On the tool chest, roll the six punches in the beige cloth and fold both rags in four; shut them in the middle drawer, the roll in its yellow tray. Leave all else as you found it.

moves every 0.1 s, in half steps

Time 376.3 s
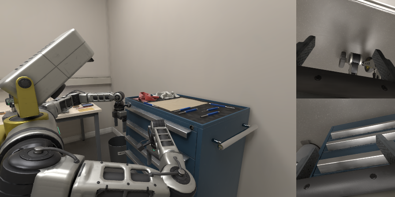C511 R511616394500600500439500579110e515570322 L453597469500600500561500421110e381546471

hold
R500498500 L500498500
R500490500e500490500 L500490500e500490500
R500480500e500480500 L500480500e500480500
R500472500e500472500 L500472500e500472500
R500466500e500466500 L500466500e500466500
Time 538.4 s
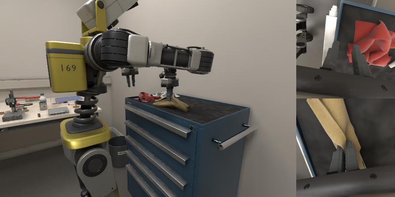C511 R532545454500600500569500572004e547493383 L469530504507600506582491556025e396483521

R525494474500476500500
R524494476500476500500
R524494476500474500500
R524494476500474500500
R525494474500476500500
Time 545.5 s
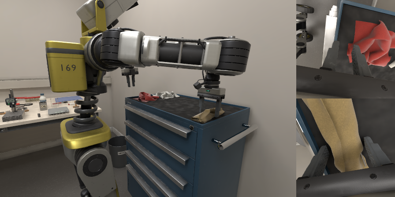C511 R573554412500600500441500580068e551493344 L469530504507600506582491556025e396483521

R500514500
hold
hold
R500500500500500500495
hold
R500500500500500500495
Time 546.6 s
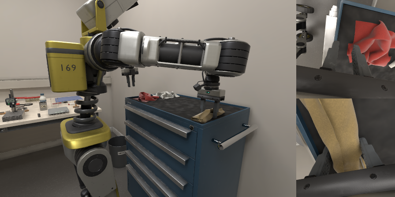C511 R573555413500600500441500580052e551494344 L469530504507600506582491556025e396483521

hold
R500500500500500500495
hold
R500500500500500500495
hold
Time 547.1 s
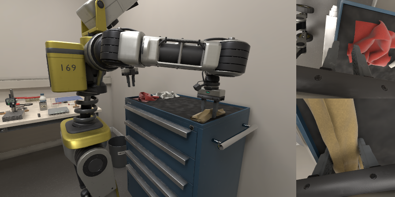C511 R573555413500600500440500580045e551494344 L469530504507600506582491556025e396483521

R500500500500500500495
hold
R500500500500500500504
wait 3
R507500507
R513500515
R516500518
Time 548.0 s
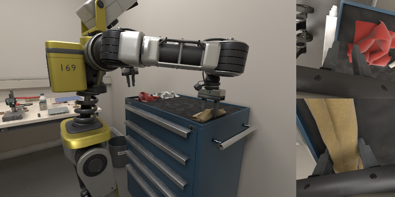C511 R574555414500600500440500580044e551494346 L469530504507600506582491556025e396483521

R516500518
R516500518
R516500518
R517500519
R516500518
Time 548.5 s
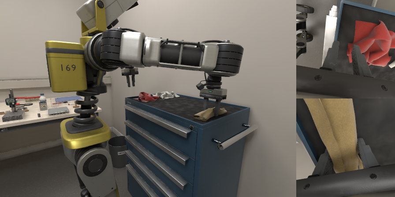C511 R578555419500600500440500580044e552494352 L469530504507600506582491556025e396483521

R509500511
hold
hold
hold
hold
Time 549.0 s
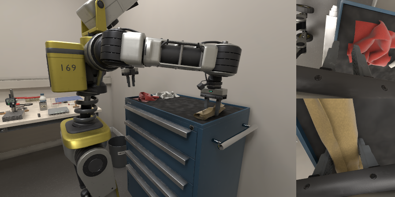C511 R579555420500600500440500580043e552494354 L469530504507600506582491556025e396483521

R500500500500500500504
R500502500500500500504
R500504500500502500519
hold
hold
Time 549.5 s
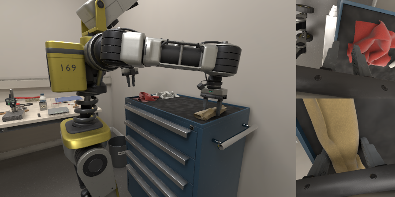C511 R579555420500600501441500581056e552494354 L469530504507600506582491556025e396483521

hold
R500490500
R500472500
R500458500
R500454500
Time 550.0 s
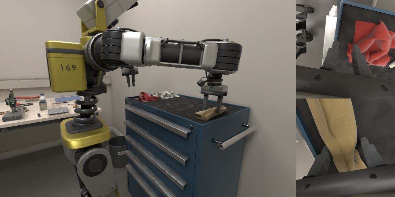C511 R579550420500600501441500581056e552492353 L469530504507600506582491556025e396483521

R501462499
R500480500
R500496500
hold
hold
hold
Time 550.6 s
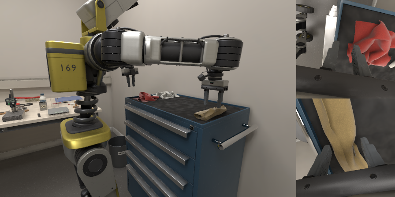C511 R579545420500600500441500581056e552490353 L469530504507600506582491556025e396483521

R499500504500514500540
R499500507500530500540
R497500509499536501539
R497500509500538500500
R497500509500538500500
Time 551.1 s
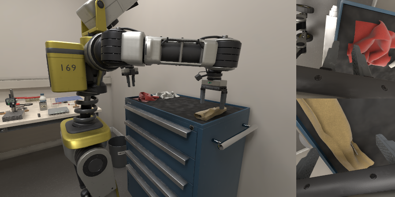C511 R579545422500600500463500593110e552490355 L469530504507600506582491556025e396483521

R497500509500536500500
R497500509500536500500
R497500509500536500500
R499500507500536500500
R499500507500536500500
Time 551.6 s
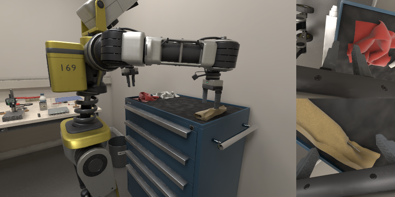C511 R578545424500600500497500600110e552490357 L469530504507600506582491556025e396483521

R497500509500538500500
R497500509500538500500
R497500509500536500500
R496500507500536500500
R496500507500536500500
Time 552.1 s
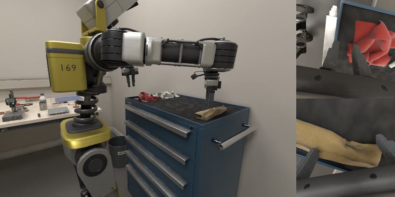C511 R578545426500600500532500595110e552491359 L469530504507600506582491556025e396483521

R497500509500536500500
R499500507500536500500
R499500507500536500500
R497500509500536500500
R497500509500536500500
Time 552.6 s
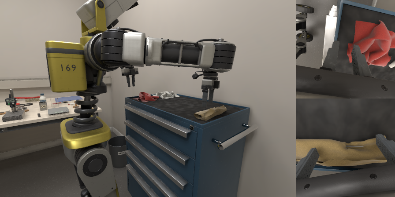C511 R577545428500600500562500579110e552491361 L469530504507600506582491556025e396483521

R497500509500536500500
R499500507500536500500
R499500507500538500500
R497500509500538500500
R496500510500536500500
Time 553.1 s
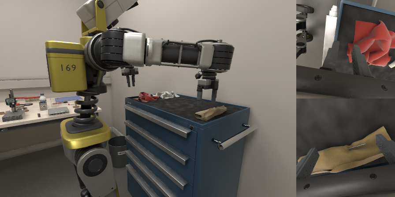C511 R576545431500600500585500552110e552491363 L469530504507600506582491556025e396483521

R497500509500532500500
R499500504500520500500
R500500500500508500500
R500500500
hold
R500502500
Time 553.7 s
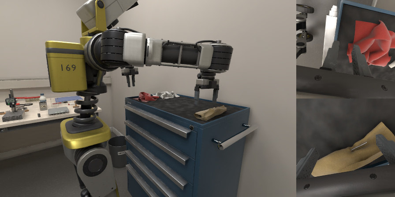C511 R576545432500600500593500538110e552492364 L469530504507600506582491556025e396483521

R501512493
R501522484
R501526482
R500526483
R501524490
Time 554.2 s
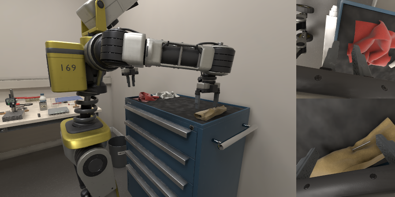C511 R576550428500600500593500538110e552494360 L469530504507600506582491556025e396483521

R501518496
R500514500
R499514499
R496510499
R493504496
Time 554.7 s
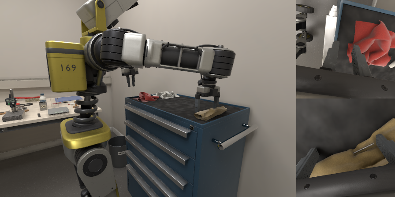C511 R576554428500600500593500538110e551496360 L469530504507600506582491556025e396483521

R491500494
R493500493
R493500493
R491500494
R491500494
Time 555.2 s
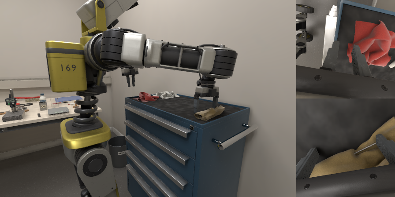C511 R574554426500600500593500538110e552496358 L469530504507600506582491556025e396483521

R490500493
R491500492
R493500493
R491500494
R491500494
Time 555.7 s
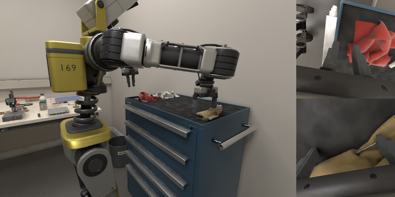C511 R572554425500600500593500538110e551496355 L469530504507600506582491556025e396483521

R490500493
R491500494
R496500496
hold
hold
